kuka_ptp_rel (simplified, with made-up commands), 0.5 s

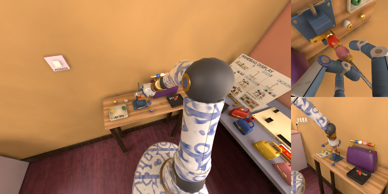R joints -9 17 -4 121 70 37 -112, 523 180 126, 34 58 -74, 36 64 68, 43, tips 0 28 102, 26 15 147, -26 15 146. Torso joints 454. Camera 18 150 675, 66 -1 -76, -1 -100 0

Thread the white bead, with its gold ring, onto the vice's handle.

PTP_REL {A1 1.97, A2 -4.42, A3 -1.73, A4 4.66, A5 -3.10, A6 1.12, A7 -0.27}
GRIP(33.2)
SET_thumb({thumb_x 0.0, thumb_y -49.1, thumb_z 42.6})
SET_index({index_x -3.1, index_y -1.8, index_z 0.1})
SET_middle({middle_x 2.1, middle_y -1.2, middle_z 0.1})
